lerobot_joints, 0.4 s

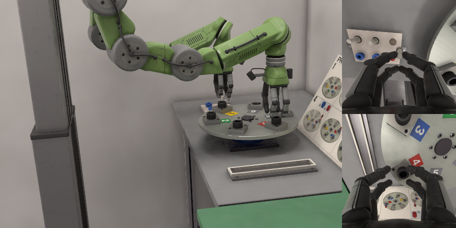R joints -12 17 43 47 129 137 50, 589 -92 143, 0 0 -100, -1 100 0, 34, tips 19 -25 146, 18 25 146, -18 24 147, -18 -25 147. L joints 10 -7 52 65 126 140 -151, 501 276 107, 1 0 -100, 6 -100 0, 7, tips 18 13 147, 18 -10 147, -18 -6 146, -18 6 146. Torso joints 818. Base. Camera 111 -1532 645, 9 94 -31, 99 -12 -6
{"right_j1.pos": -11.6, "right_j2.pos": 17.2, "right_j3.pos": 42.8, "right_j4.pos": 47.3, "right_j5.pos": 128.6, "right_j6.pos": 136.6, "right_j7.pos": 49.6, "right_grip.pos": 27, "right_thumb_x.pos": 18.6, "right_thumb_y.pos": -24.9, "right_thumb_z.pos": 146.5, "right_index_x.pos": 18.4, "right_index_y.pos": 24.6, "right_index_z.pos": 146.4, "right_middle_x.pos": -18.4, "right_middle_y.pos": 24.4, "right_middle_z.pos": 146.6, "right_ring_x.pos": -18.4, "right_ring_y.pos": -24.6, "right_ring_z.pos": 146.9, "left_j1.pos": 10.4, "left_j2.pos": -7.4, "left_j3.pos": 52.1, "left_j4.pos": 64.6, "left_j5.pos": 126.2, "left_j6.pos": 139.7, "left_j7.pos": -150.8, "left_grip.pos": 6, "left_thumb_x.pos": 18.4, "left_thumb_y.pos": 13.1, "left_thumb_z.pos": 146.7, "left_index_x.pos": 18.4, "left_index_y.pos": -10.2, "left_index_z.pos": 146.8, "left_middle_x.pos": -18.4, "left_middle_y.pos": -6.1, "left_middle_z.pos": 145.7, "left_ring_x.pos": -18.4, "left_ring_y.pos": 6.1, "left_ring_z.pos": 145.7, "t1.pos": 817.9, "forward.pos": 0.0, "left.pos": 0.0, "turn_left.pos": 0.0}

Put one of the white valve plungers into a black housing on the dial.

{"right_j1.pos": -3.5, "right_j2.pos": 0.6, "right_j3.pos": 59.5, "right_j4.pos": 52.2, "right_j5.pos": 120.6, "right_j6.pos": 147.1, "right_j7.pos": 33.5, "right_grip.pos": 27, "right_thumb_x.pos": 18.6, "right_thumb_y.pos": -25.0, "right_thumb_z.pos": 146.4, "right_index_x.pos": 18.4, "right_index_y.pos": 25.6, "right_index_z.pos": 146.8, "right_middle_x.pos": -18.4, "right_middle_y.pos": 25.0, "right_middle_z.pos": 146.7, "right_ring_x.pos": -18.4, "right_ring_y.pos": -24.3, "right_ring_z.pos": 146.9, "left_j1.pos": -0.6, "left_j2.pos": -20.7, "left_j3.pos": 68.7, "left_j4.pos": 67.5, "left_j5.pos": 113.9, "left_j6.pos": 154.9, "left_j7.pos": -152.2, "left_grip.pos": 0, "left_thumb_x.pos": 18.4, "left_thumb_y.pos": 6.4, "left_thumb_z.pos": 144.2, "left_index_x.pos": 18.4, "left_index_y.pos": -0.9, "left_index_z.pos": 142.9, "left_middle_x.pos": -18.4, "left_middle_y.pos": -0.7, "left_middle_z.pos": 143.2, "left_ring_x.pos": -18.4, "left_ring_y.pos": 0.7, "left_ring_z.pos": 143.2, "t1.pos": 817.9, "forward.pos": 0.1, "left.pos": 0.1, "turn_left.pos": 0.0}
